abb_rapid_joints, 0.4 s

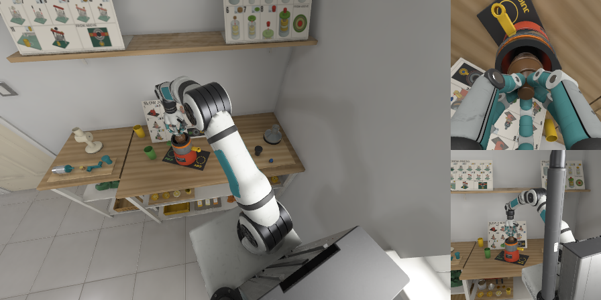R joints -10 42 73 0 64 -45, 701 110 1014, 0 0 -100, 58 81 0, 15, tips 0 -15 147, 15 -4 146, 9 13 146, -9 13 147, -15 -5 147. Torso joints 707. Base. Camera 11 154 1647, 55 -28 -78, -45 -89 0
MoveAbsJ [-9.6,42.5,73.3,0.2,64.2,-44.9], vmax, fine, tool0;
g_MoveTo 15.4;
Set_thumb [0.0,-15.1,146.5];
Set_index [14.8,-4.3,146.5];
Set_middle [9.4,12.9,146.3];
Set_ring [-9.2,13.1,147.3];
Set_little [-14.8,-4.6,146.8];
Set_torso [707.1];
Set_base [0.0,0.0,0.0];

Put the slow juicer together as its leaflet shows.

MoveAbsJ [-9.6,42.7,73.7,0.2,63.6,-44.9], vmax, fine, tool0;
g_MoveTo 0.8;
Set_thumb [0.0,5.6,132.7];
Set_index [-14.0,4.6,125.6];
Set_middle [-8.4,-10.1,126.4];
Set_ring [8.8,-13.8,124.3];
Set_little [14.2,5.2,124.8];
